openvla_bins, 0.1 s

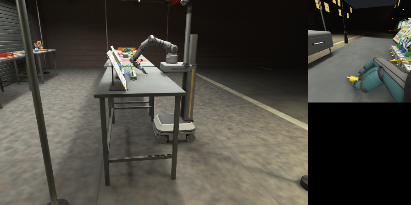R -93 -331 2217, 66 68 32, 14 30 -94, 3, tips 13 27 104, 13 49 105, 6 37 55. Base. Camera 1203, 2 -95 -31

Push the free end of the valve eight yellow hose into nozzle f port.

128 123 126 128 128 128 0 128 128 128 128 128 128 128 128 128 128 128 128
